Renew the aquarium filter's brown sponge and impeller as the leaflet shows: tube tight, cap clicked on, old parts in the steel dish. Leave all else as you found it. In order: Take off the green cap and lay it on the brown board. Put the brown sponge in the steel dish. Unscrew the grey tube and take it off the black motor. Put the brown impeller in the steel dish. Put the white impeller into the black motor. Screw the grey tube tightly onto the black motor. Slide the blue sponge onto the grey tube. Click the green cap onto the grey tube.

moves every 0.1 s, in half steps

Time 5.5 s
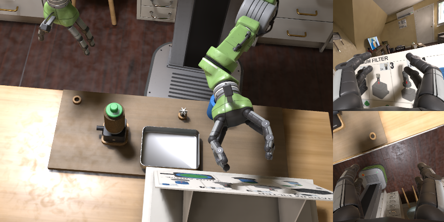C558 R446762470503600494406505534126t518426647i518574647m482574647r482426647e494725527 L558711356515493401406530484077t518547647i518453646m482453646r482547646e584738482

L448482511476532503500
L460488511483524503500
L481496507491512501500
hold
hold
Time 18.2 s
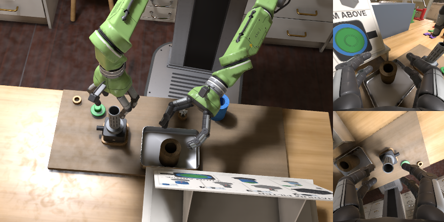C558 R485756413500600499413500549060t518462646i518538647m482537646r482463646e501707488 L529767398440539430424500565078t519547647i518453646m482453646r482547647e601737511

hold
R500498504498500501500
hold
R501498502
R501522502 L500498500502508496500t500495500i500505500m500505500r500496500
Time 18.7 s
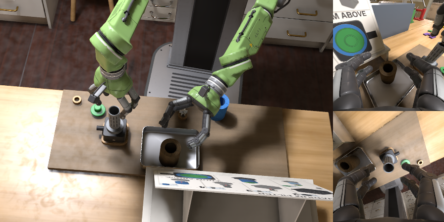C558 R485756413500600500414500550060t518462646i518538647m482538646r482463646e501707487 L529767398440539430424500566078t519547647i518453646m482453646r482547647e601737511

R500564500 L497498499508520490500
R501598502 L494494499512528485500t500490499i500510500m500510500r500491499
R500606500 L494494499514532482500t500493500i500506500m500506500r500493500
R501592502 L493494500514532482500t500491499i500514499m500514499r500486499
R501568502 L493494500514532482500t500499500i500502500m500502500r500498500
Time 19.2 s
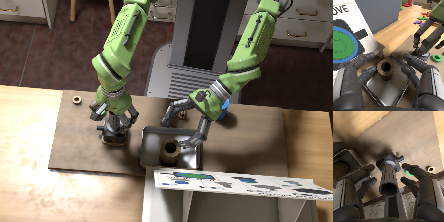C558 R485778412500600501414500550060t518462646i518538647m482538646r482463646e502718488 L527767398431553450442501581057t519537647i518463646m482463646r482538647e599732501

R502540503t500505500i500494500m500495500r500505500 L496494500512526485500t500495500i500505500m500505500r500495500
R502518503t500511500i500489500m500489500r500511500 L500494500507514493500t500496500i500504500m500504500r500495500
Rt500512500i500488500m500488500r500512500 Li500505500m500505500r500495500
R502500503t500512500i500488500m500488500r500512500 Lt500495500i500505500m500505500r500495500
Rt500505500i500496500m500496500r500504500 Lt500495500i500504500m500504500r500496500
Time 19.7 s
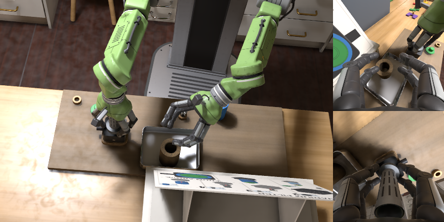C558 R485784412500600500414500550037t518474646i518527647m482527646r482474646e502721488 L526766398430560461452500588044t519531646i518471646m482471646r482530646e598728495

Rt500507498i500487496m500488497r500512497 Lt500491498i500513497m500513497r500486497
Rt500520492i500470487m500470487r500529488 Lt500478493i500532488m500532488r500467488
Rt500531484i500455474m500455475r500544475 Lt500497500i500504500m500504500r500496500
Rt500529486i500458477m500458477r500541477 Lt500506502i500490503m500490503r500509503
Rt499522491i500467484m500468485r500532484 Lr500519506
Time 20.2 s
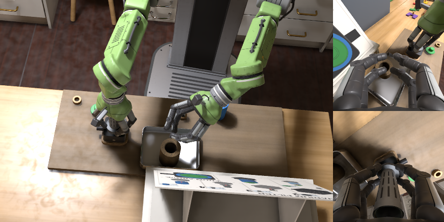C558 R485784413500600500414500550027t520479645i518522645m482522645r482478645e502722488 L526767398430560461452500588020t519520645i518484644m482484644r482516644e598728495

Ri500467484m500468485r500533484
Rt498524489i500463480m500464481r500537480
R501496502500476500500t498520492i500469486m500470487r500531486
R501496502500432500500
R503496501500398500500t499521491i500467484m500468485r500533484
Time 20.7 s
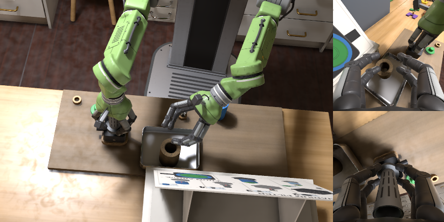C558 R485784413500600500405500531028t520478645i518522645m482522645r482478645e502722488 L526766398430560461452500588038t519527646i518473646m482473646r482527646e598728495

R503496501500384500500t499525488i500462480m500464481r500537480
R503496501500382500500t499528486i500459476m500459477r500541476
R503496501499384498500t498529485i500457474m500458475r500543474
R503496501499384498500
R504496502500384500500
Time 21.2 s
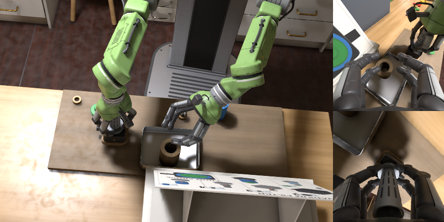C558 R485784412500600500425500434027t520479644i518522645m482522645r482478645e502726488 L526766398430560461452500588038t519527646i518473646m482473646r482527646e598728495

R504496502500384500500
R503496501500384500500 L502498503
R501496502499384498500
R502496503499382498500
R502496503500384500500
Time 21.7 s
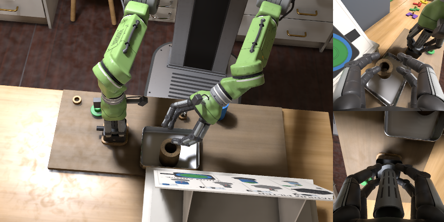C558 R485784412500600500520500402027t520479644i518522645m482522645r482478645e502729488 L526766398430560461452500588038t519527646i518473646m482473646r482527646e598728495

R504496502500384500500
R504496502500384500500
R502496503500384500500i501457475m501458475r501542475
R501496502500384500500
R501496502500384500500i501457475m501458475r501542475
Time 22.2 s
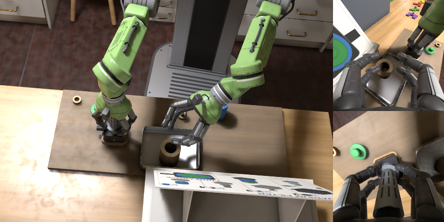C558 R485784412500600500591500458027t520479644i518522645m482522645r482478645e501732488 L526766398430560461452500588038t519527646i518473646m482473646r482527646e598728495

R501496502500384500500i501457475m501458475r501543474
R502496503500384500500i501457475m501458475r501543474
R502496503500384500500t498528486i501457475m501458475r501543474
R501496502498384501500i501457475m501458475r501542475
R501496502498384501500i501457475m501458475r501542475
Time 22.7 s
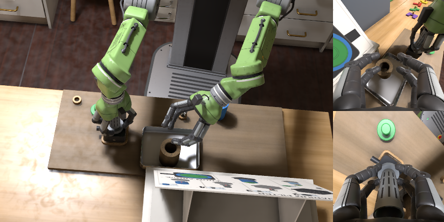C558 R485784412501600500575500566027t520479644i518522645m482522645r482478645e501734487 L526766398430560461452500588038t519527646i518473646m482473646r482527646e598728495

R501496502498384501500i502457475m502458475r502543474
R503494501500408500500t499515494i501476490m501476490r501524490
R501492502500454500500t500501500i500499500m500499500r500501500
R501492502t500499500i500501500m500501500r500499500
R502490503498500501500t500499500i500501500m500501500r500499500
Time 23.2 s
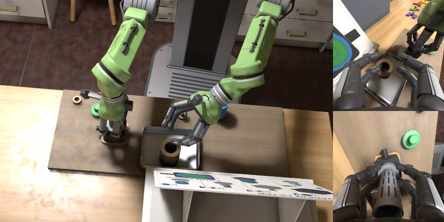C558 R485783412501600500522500597032t520477645i518524646m482524646r482476646e501735487 L526767398430560461452500588038t519527646i518473646m482473646r482527646e598728495

R502492503498526501500t500499500i500501500m500501500r500499500
R502494503500570500500t500498500i500501500m500501500r500499500
R501494502500602500500t499490500i500509500m500509500r500490500
R502496503500614500500t498484501i500515500m500515500r500484500
R502500503500616500500t499488501i500516500m500513500r500486500
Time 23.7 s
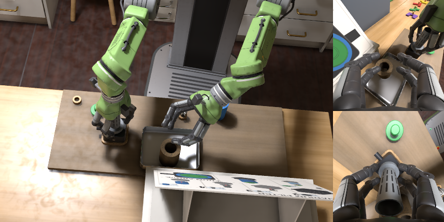C558 R485782412500600499575500566049t519467646i518532646m482532646r482468646e501733487 L526766398430560461452500588038t519527646i518473646m482473646r482527646e598728495

R502500503500616500500t499494501i500508500m500507500r500493500
R501498502500616500500i500501500
R501498502502616499500
R501498502500616500500
R502498503500616500500
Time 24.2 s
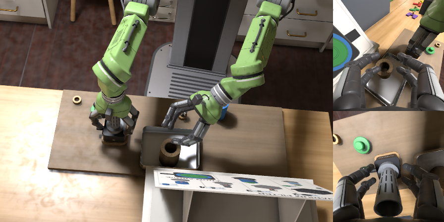C558 R485782412500600500595500468062t518461646i518539646m482539646r482461646e501729488 L526766398430560461452500588038t519527646i518473646m482473646r482527646e598728495

R502498503500616500500
R501498502500616500500
R501498502500616500500
R501498502500616500500
R502496503500616500500
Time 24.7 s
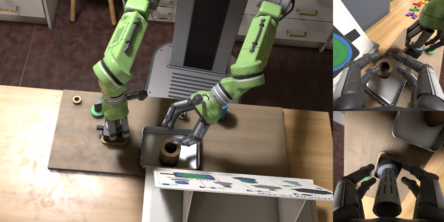C558 R485782412500600500519500402062t518461647i518539646m482539646r482461646e502724488 L526766398430560461452500588038t519527646i518473646m482473646r482527646e598728495

R500496504500616500500
R502498503500616500500
R501498502500616500500
R501498502498616501500
R499498503498614501500
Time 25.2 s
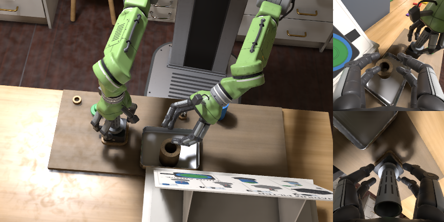C558 R485782412500600500425500434062t518461647i518539646m482539646r482461646e502718488 L526766398430560461452500588038t519527646i518473646m482473646r482527646e598728495

R502498503500590500500
R501496502500546500500
hold
hold
R502498503500500500500
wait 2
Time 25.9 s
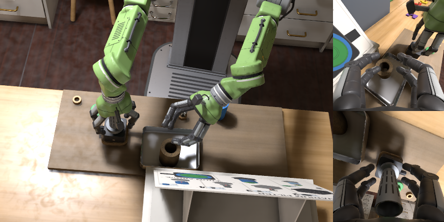C558 R485782412500600500405500470062t518461647i518539646m482539646r482461646e502716488 L526766398430560461452500588038t519527646i518473646m482473646r482527646e598728495

R501504502t500506500i500494500m500495500r500505500
R501506502t500511500i500489500m500489500r500511500e500512496 Le500498496
R501506502t500512500i500488500m500488500r500512500e501516497 Le500496496
R502502503500492500500t500512500i500488500m500489500r500511500
R502498503500454500500t500510500i500488500m500489500r500511500
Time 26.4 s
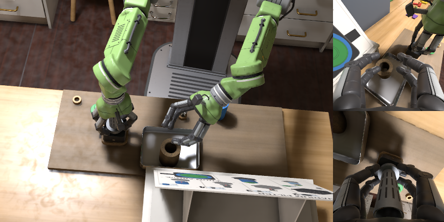C558 R485784412500600500406500465035t518475647i518526646m482527646r482473646e502718488 L526766398430560461452500588038t519527646i518473646m482473646r482527646e598728495

R502498503500412500500t500505500i500496500m500496500r500505500
R501498502500388500500t500506498i500492498m500492498r500508498
R501498502500384500500t500519492i500473489m500473489r500527489
R501498502500384500500t500531484i500457476m500457477r500543477
R501498502500384500500t500534481i500454471m500454472r500546472
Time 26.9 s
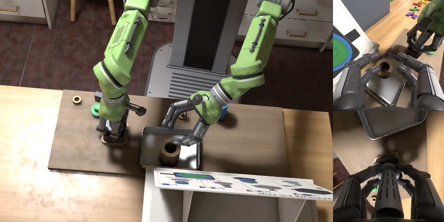C558 R485784412500600501478501402027t520479646i518522645m482522645r482477645e502722488 L526767398430560461452500588038t519527646i518473646m482473646r482527646e598728495

R501496502499384498500t499532482i500455472m500456473r500545473
R502496503499384498500i500456474m500457474
R502496503500384500500t498531483r500544474
R501496502500384500500i500456473
R501496502500384500500
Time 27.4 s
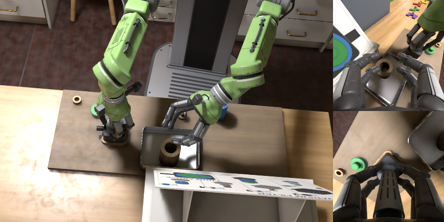C558 R485784413500600500574500432026t520480645i518522645m482522645r482477645e502726488 L526766398430560461452500588038t519527646i518473646m482473646r482527646e598728495

R501496502500384500500
R503496501500384500500
R503496501500384500500
R502496503498384501500
R502496503498384501500
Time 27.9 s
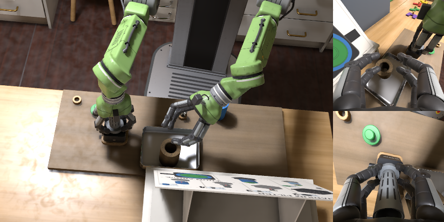C558 R485783413500600500596500530026t520480645i518522645m482522645r482477645e502729488 L526766398430560461452500588038t519527646i518473646m482473646r482527646e598728495

R501496502500384500500
R503496501500392500500t498524489i501465482m501465483r501535483
R503494501500430500500t499508497i500487496m500487496r500513496
R502492503500472500500t500499500i500500501m500500501r500500501
R502492503t500499500i500501500m500501500r500499500
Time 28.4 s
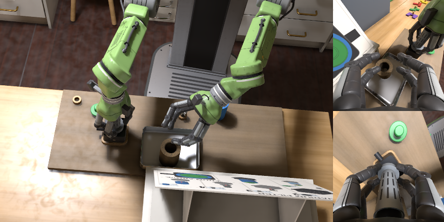C558 R485783412500600500560499580030t520478646i518524646m482524646r482475646e501731487 L526767398430560461452500588038t519527646i518473646m482473646r482527646e598728495

R501492502498508501500t500499500i500501500m500501500r500499500
R501492502498548501500t500499499i500501499m500501499r500499499
R502494503500590500500t500494500i500505499m500505499r500495499
R502496503500612500500t499486501i500512500m500512500r500488500
R502498503500616500500t498484501i500514500m500514500r500487500
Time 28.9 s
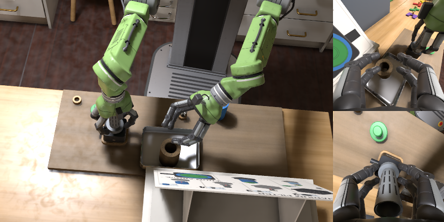C558 R485782412500600500596500529048t520468646i518532646m482532646r482468646e502729488 L526766398430560461452500588038t519527646i518473646m482473646r482527646e598728495

R502500503500616500500t498490501i500510501m500509501r500491501
R501500502500616500500i500504500
R501498502500616500500
R501498502500616500500
R502498503500616500500
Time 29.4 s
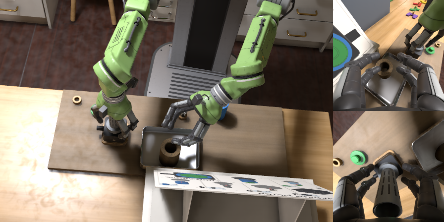C558 R485782412500600500573500432061t518461647i518539646m482539647r482461646e502724488 L526766398430560461452500588038t519527646i518473646m482473646r482527646e598728495

R502498503500616500500
R502498503500614500500
R501498502500614500500
R501496502500616500500
R499496503498616501500
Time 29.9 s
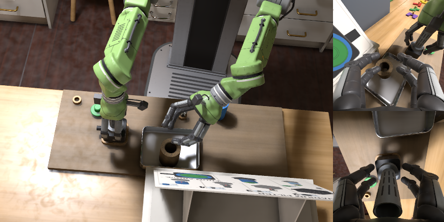C558 R485782412500600501478501402061t518461647i518539646m482538647r482461646e502718488 L526766398430560461452500588038t519527646i518473646m482473646r482527646e598728495

R499498503498616501500
R502500503500616500500
R502498503500616500500
R502498503500616500500
R501498502498616501500
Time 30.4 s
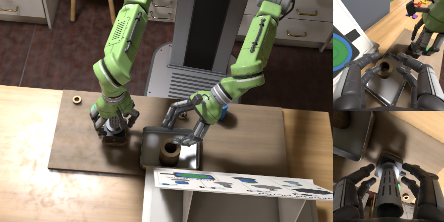C558 R485782412500600501404500470061t518461647i518539646m482538647r482461646e502713488 L526766398430560461452500588038t519527646i518473646m482473646r482527646e598728495

R501498502498616501500
R502498503500616500500
R502496503500608500500
R501496502500568500500
R501498502500526500500
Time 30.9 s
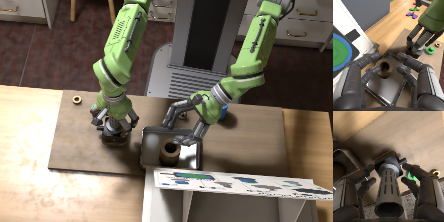C558 R485782412500600500413500550061t518461647i518539646m482538647r482461646e502713488 L526766398430560461452500588038t519527646i518473646m482473646r482527646e598728495

hold
hold
R502500503t500503500i500497500m500497500r500503500e499510498 Le500498496
R502504503t500508500i500492500m500492500r500508500e499516498 Le500496496
Rt500512500i500488500m500488500r500512500e501516497 Le500496496
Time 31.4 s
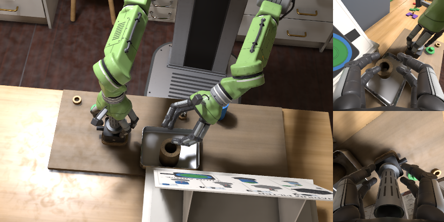C558 R485783412500600500414500550052t518466647i518534646m482534647r482465647e502715488 L526766398430560461452500588038t519527646i518473646m482473646r482527646e598727495

R501502502500492500500t500512500i500488500m500488500r500512500
R501500502500454500500t500512500i500488500m500488500r500512500
R501498502500412500500t500504499i500496499m500495499r500505499
R502498503500390500500t500514495i500479493m500479493r500520493
R502498503500384500500t500526488i500462482m500462481r500537482
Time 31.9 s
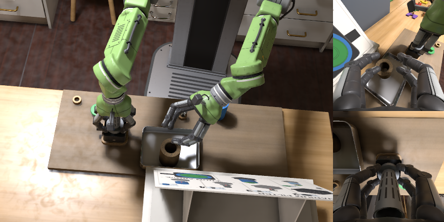C558 R485783412500600501400500490031t518477646i518524646m482524646r482476646e502718488 L526766398430560461452500588038t519527646i518473646m482473646r482527646e598727495

R501496502500384500500t500534482i500453472m500453471r500546472
R501496502499384498500i500455473m500455472r500545473
R501494502499384498500m500456473
R502494503500384500500t499531484r500544474
R502494503498384501500m500457474
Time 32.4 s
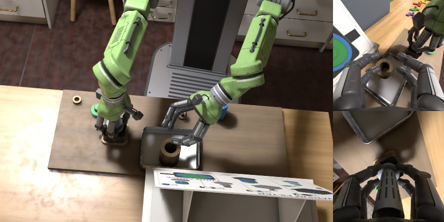C558 R485783412500600501458500409028t520479645i518523645m482521645r482477645e502723488 L526766398430560461452500588038t519527646i518473646m482473646r482527646e598727495

R502496503500384500500
R501496502500384500500
R503494501500384500500
R502494503500384500500
R501494502500384500500
